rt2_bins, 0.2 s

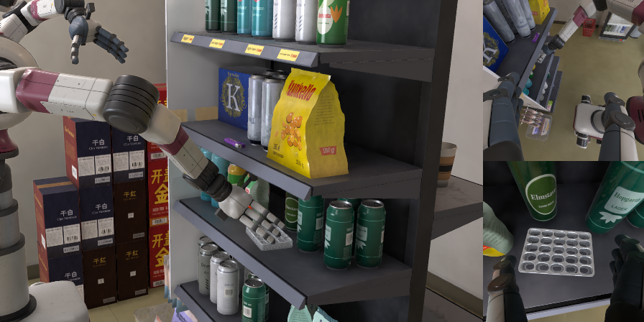R 663 -411 47, 72 -12 -68, -6 -99 11, 126, tips 0 -84 140, 23 82 141, 0 82 142, -23 82 142. L 364 45 461, 17 -75 -64, -98 -16 -7, 126, tips 0 76 145, 23 -74 147, 0 -74 147, -23 -74 147. Camera -81 -1674 630, 46 85 -27, 88 -47 2

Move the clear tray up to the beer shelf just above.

0 128 128 128 128 127 128 0 128 128 128 128 128 128 128 128 128 128 128 128 128 128 128 128 128 128 0 128 128 128 128 128 128 128 128 128 128 128 128
